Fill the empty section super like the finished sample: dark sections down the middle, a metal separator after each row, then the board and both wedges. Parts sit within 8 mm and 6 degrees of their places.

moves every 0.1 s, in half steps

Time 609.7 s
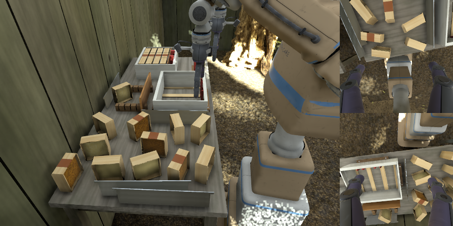C536 R547589486500600500476500403126t500426646i500574647e586503521 L522593420500600500524500597126t500575646i500426647e530509367

R503498496t500501500i500499500 L503498496
R492508489501498502500t500505500i500495500 L499502482500496500500
R478526476501492506500 L494510460500488500500e485496469
R461546462501488511500t500505501i500493502 L487518434500480500500e477496446
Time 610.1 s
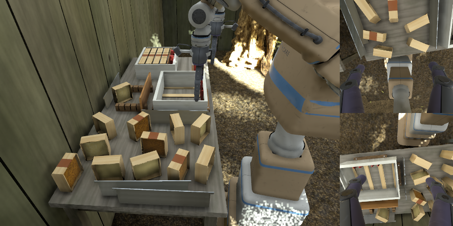C536 R544592484498600500478500402123t500430646i500569647e582504520 L521594417500600500520500598126t500575646i500426647e528509364

R449560453500484513500t500517504i500474505 L482524412500474500500e469504426
R442566448500484516500t500507502i500489503 L482526405500472500500
R439570447499482519500t500514502i500477502 L481526403500472500500
R442570448499482519500t500490497i500515496 L481526403500472500500
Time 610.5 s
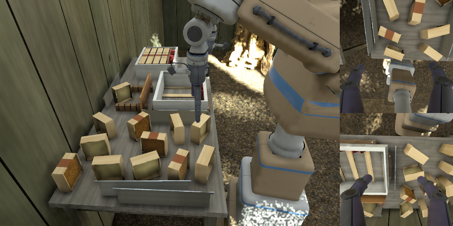C536 R530609473487599499492498400090t500443649i500549651e569512513 L516601395500600500498500600126t500575646i500426647e521511346

R443568449501482518500 L482526405500470500500
R440570448501482518500 L483528402500470500500
R441570450501484518500e451554456 L482528405500472500500
R443570449499484519500e457556455 L482528405497472499500
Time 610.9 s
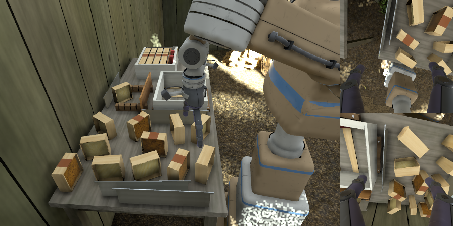C536 R517624462476597497505499400120t500431646i500568647e557523503 L511607374500600501476499597126t500575646i500426647e519516327

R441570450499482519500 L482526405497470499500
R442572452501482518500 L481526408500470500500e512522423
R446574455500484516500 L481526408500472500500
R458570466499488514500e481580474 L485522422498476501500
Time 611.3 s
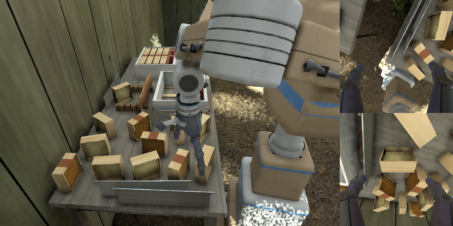C536 R504640451466594494517500401121t500431646i500568647e549537493 L507614354500600501456499590126t500575646i500426647e522521309

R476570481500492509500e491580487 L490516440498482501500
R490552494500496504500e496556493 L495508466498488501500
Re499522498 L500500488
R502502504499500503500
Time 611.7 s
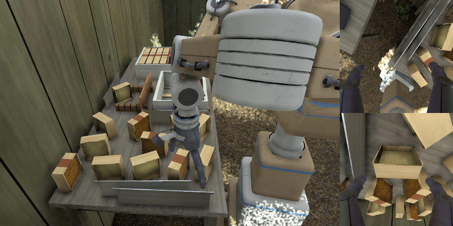C536 R501649449464593493520500402121t500431646i500568647e548548491 L506616348500600500449500586126t500575646i500426647e524523302

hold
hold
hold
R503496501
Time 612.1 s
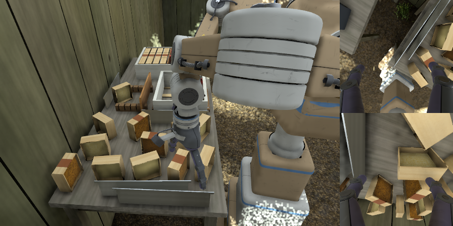C536 R502649449463593493520500402121t500431646i500568647e548548491 L506616347500600500449500586126t500575646i500426647e524523302

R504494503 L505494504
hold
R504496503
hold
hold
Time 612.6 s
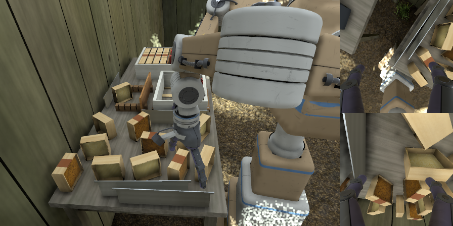C536 R502649450463593493520500402121t500431646i500568647e548548492 L506615348500600500449500586126t500575646i500426647e524523302

R506498478
R509498454
R512498430
R513498420500502500500
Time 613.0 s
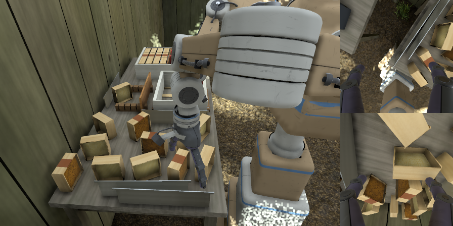C536 R503649438464593493519500402121t500431646i500569647e547549485 L506615348500600500449500586126t500575646i500426647e524523302

R510498431e492510440
R508498452e496502455
R507496476
hold
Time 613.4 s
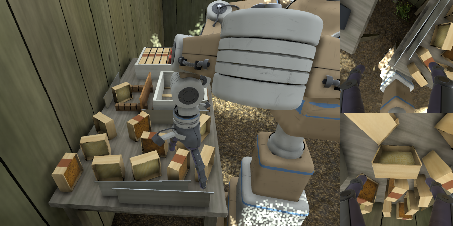C536 R505649429464593493519500402121t500431646i500569647e546550475 L506615348500600500449500586126t500575646i500426647e524523302

hold
hold
R501520502499502503500
R501542502
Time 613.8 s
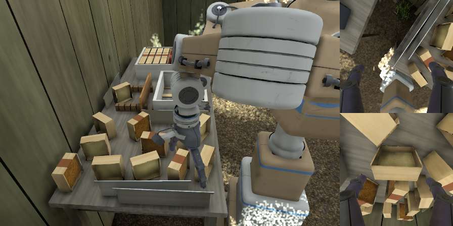C536 R504652429463593493518500402121t500431646i500569647e546552475 L506615348500600500449500586126t500575646i500426647e524523302

R501544502
R501534502e506544499
R504518503500500500500
hold
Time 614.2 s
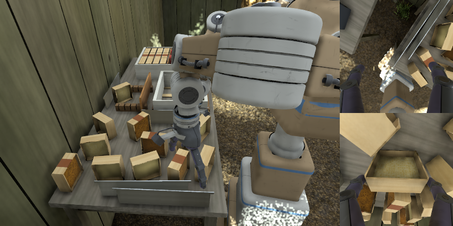C536 R504659429463593493518500402121t500431646i500569647e547559474 L506615348500600500449500586126t500575646i500426647e524523302

hold
Rt500507500i500495500
Rt500514500i500489500 L503496501
Ri500489500
Ri500490500
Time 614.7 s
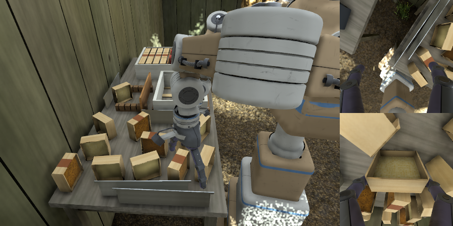C536 R504659429463593493518500402105t500441646i500562647e547559475 L506615348500600500449500586126t500575646i500426647e524523302

Rt500496501i500496501
Rt500502502i500488502
Rt500510502i500481502
Rt500513502i500482502
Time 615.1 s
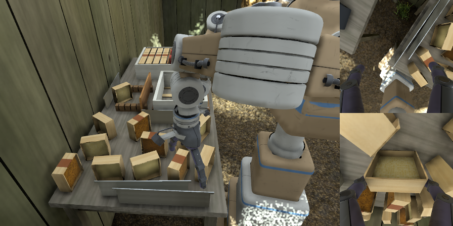C536 R504658429463593493518500402103t500439647i500559647e547559475 L506615348500600500449500586126t500575646i500426647e524523302

R501494502t500517501i500479501
R503472501
R504444503i500478501
R504416503t500514501
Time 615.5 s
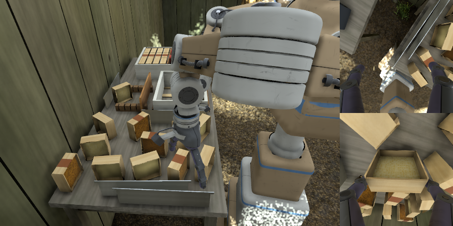C536 R504651430463592493518500402102t500440647i500559647e546556476 L506615348500600500449500586126t500575646i500426647e524523302

R504398503
R503392501
R501394506e503426510
R497406529499504498500
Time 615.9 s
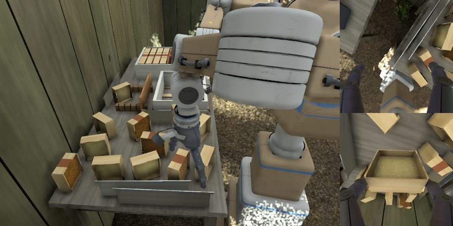C536 R504628430462592493518500402103t500440647i500559647e546541480 L506615348500600500449500586126t500575646i500426647e524523302

R492424557499506498500
R489456584497508499500
R485482602498508501500
R485496606498510501500
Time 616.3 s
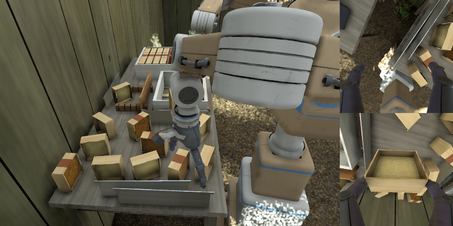C536 R501621449462592494512498401103t500440647i500559647e550534494 L506615348500600500449500586126t500575646i500426647e524523302

R484498604497510499500e528496569
R485496606499510498500e531498565
R485496606500510500500e534502561
R486498608498510501500e533506557
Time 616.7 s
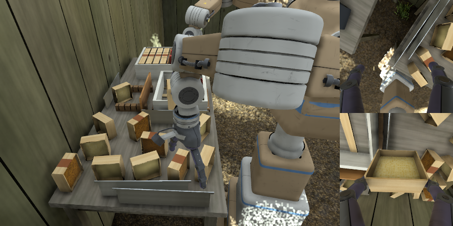C536 R497621472462593495504497400103t500440647i500559647e557534509 L506615348500600500449500586126t500575646i500426647e524523302

R483496607498510501500
R483496607498512501500
R485496606498512501500
R486496603498510501500
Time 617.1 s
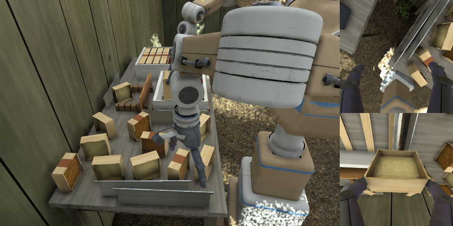C536 R493621492462592497497495400103t500440647i500559647e564535519 L506615348500600500449500586126t500575646i500426647e524523302

R487496601498510501500
R488498582500508500500
R492496557500506500500
R497496529
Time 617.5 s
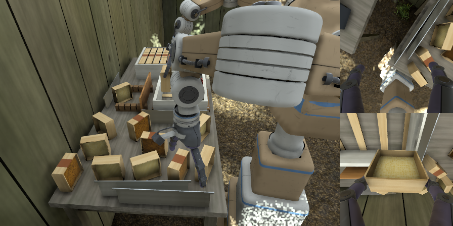C536 R490620511462592498491494401103t500440647i500559647e567537523 L506615348500600500449500586126t500575646i500426647e524523302

hold
hold
hold
hold
hold
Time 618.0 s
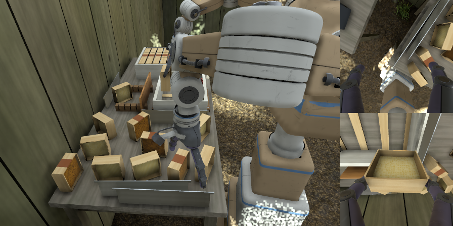C536 R490621511462592498491494401103t500440647i500559647e568537523 L506615348500600500449500586126t500575646i500426647e524523302

R503496496
hold
R503496496
hold
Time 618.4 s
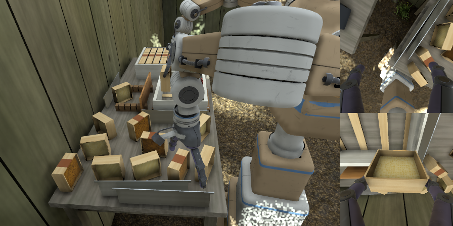C536 R490620510462592498491494401103t500440647i500559647e568537523 L506615348500600500449500586126t500575646i500426647e524523302

hold
R491510500
R481522499498500501500
R479524500
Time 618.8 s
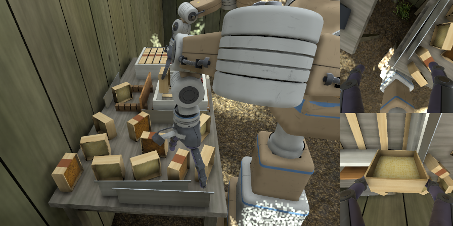C536 R487624510462592497491493401103t500440647i500559647e565539522 L506615348500600500449500586126t500575646i500426647e524523302

R482522501
R493534499e481518483
R500548500
R503568501
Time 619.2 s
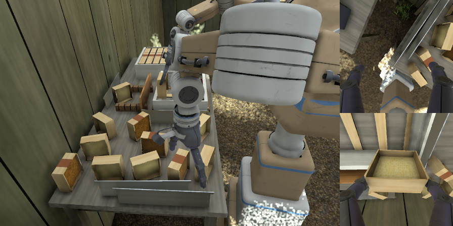C536 R485633510462592497491493401103t500440647i500559647e562543518 L506615348500600500449500586126t500575646i500426647e524523302

R504584498
R504588498
R504584498
R500564500
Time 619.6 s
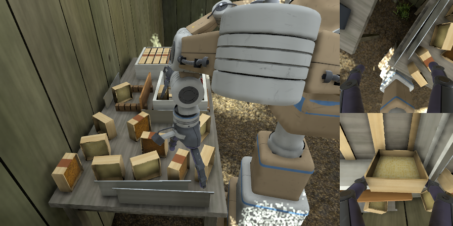C536 R485652510462592497491493401103t500440647i500559647e560556514 L506615348500600500449500586126t500575646i500426647e524523302

R495542498t500511501i500483501
R495520498t500504501i500494501
Rt500499500i500501500
Rt500497500i500503500
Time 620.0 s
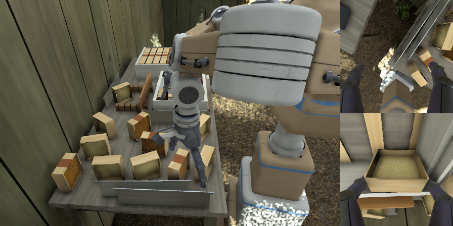C536 R483656510462592497491493401106t500438647i500561647e558561510 L506615348500600500449500586126t500575646i500426647e524523302

hold
hold
R505496502498498501500
R505490502491498500500
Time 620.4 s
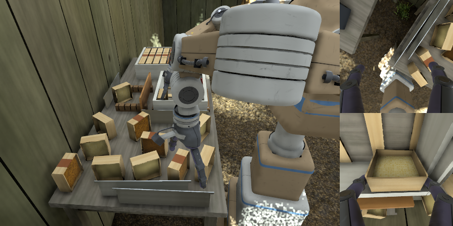C536 R483656510461592496492492401109t500436647i500562647e559561510 L506615348500600500449500586126t500575646i500426647e524523302

R504486503483500502500
R503484505480500502500i500501500
R505486502480500502500
R505490488
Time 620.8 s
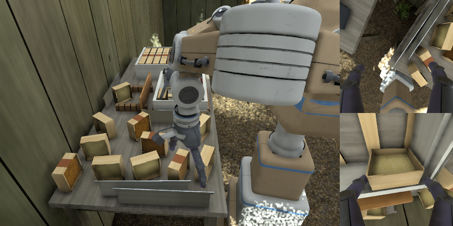C536 R483654511460590484492479403110t500436647i500563647e560562513 L506615348500600500449500586126t500575646i500426647e524523302

R503494476496500500500
R501496477
R502496487
R504496500t500502500
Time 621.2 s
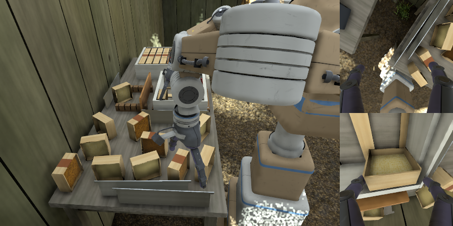C536 R483654507461590483492478403113t500433646i500563647e560562513 L506615348500600500449500586126t500575646i500426647e524523302

R505492509501500502500
R505470509512500500500t500503500
R504448503521500497500
R504442498526500497500
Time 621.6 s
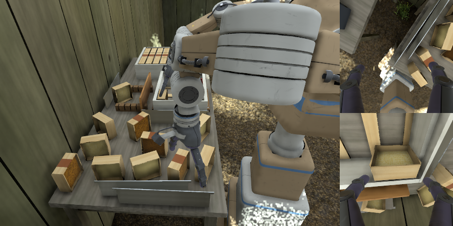C536 R483647509461592492492488401110t500437646i500563647e560557515 L506615348500600500449500586126t500575646i500426647e524523302

R504448495523500496500t500499500
R504468498512500498500
R503486501504500500500
hold
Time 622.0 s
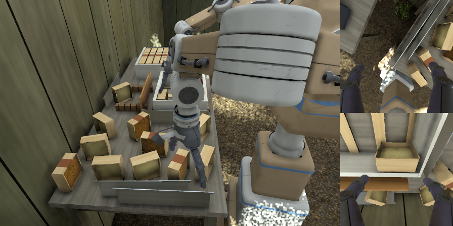C536 R483641509462592500492497400111t500436646i500563647e559551514 L506615348500600500449500586126t500575646i500426647e524523302

R504498500
hold
R506498494t500495500i500505500
R518496479500506496500
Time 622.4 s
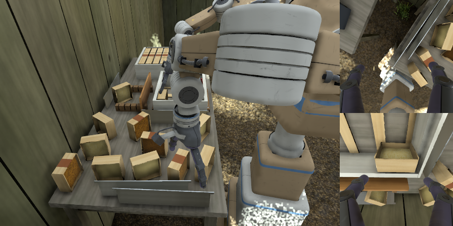C536 R484642508462593501491497400116t500433646i500566647e560551515 L506615348500600500449500586126t500575646i500426647e524523302

R534496458498510492500
R550496436496514489500
R560498422495518487500
R563498415497520486500
